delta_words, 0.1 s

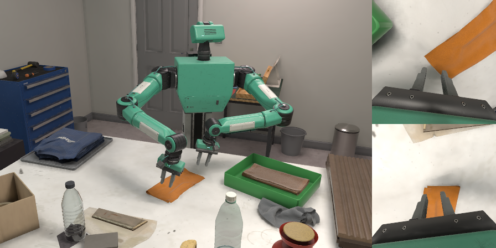R -71 774 1329, -19 97 14, -92 -22 33, 30. L 96 801 1573, -21 97 9, -97 -20 -11, 34. Base. Camera 1687, 1 35 94, 100 -2 0

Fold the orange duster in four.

R left 3 up 11 near 3 tipnear 1 ccw 4 tipright 2 L left 5 down 1 away 5 ccw 8 tipright 2 B500500500
